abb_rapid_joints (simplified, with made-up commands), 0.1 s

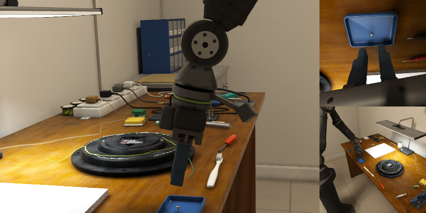R joints -59 34 112 -1 21 1, 258 393 69, 12 19 -98, -86 51 -1, 20. Camera -368 753 326, 87 -46 -19, -48 -88 -5
MoveAbsJ [-59.0,34.1,111.7,-1.2,21.4,0.8], v10, fine, tool0;
g_MoveTo 19.8;

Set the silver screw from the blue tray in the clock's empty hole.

MoveAbsJ [-58.9,35.1,111.8,-0.6,20.2,0.4], v80, fine, tool0;
